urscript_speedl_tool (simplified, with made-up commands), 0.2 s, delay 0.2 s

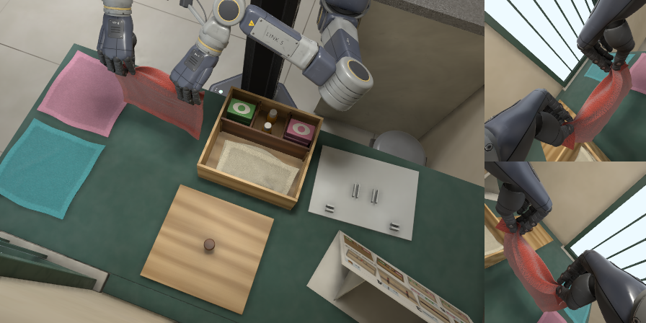R -223 817 548, -3 100 -9, -5 -9 -99, 2, tips 17 31 123, 22 47 125, 3 47 125, -13 47 122, -28 49 109. L -81 818 488, -3 100 -9, 68 9 73, 0, tips 15 -33 124, 21 -48 125, 3 -45 124, -12 -47 122, -28 -49 109. Base. Camera 1130, 6 93 36, 100 -7 0

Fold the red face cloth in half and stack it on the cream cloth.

right: speedl(in_tool([0.128, 0.050, -0.018, -0.04, -0.04, -0.03]), a=5)
right: rq_move(255)
right: set_thumb([0.000, 0.000, 0.000])
right: set_index([0.000, 0.000, 0.000])
right: set_middle([0.000, 0.000, 0.000])
right: set_ring([0.000, 0.000, 0.000])
right: set_little([0.000, 0.000, 0.000])
left: speedl(in_tool([-0.129, 0.049, -0.018, 0.00, 0.01, -0.04]), a=5)
left: rq_move(255)
left: set_thumb([0.000, 0.000, 0.000])
left: set_index([0.000, 0.000, 0.000])
left: set_middle([0.000, 0.000, 0.000])
left: set_ring([0.000, 0.000, 0.000])
left: set_little([0.000, 0.000, 0.000])
set_base([0.000, 0.000, 0.00])
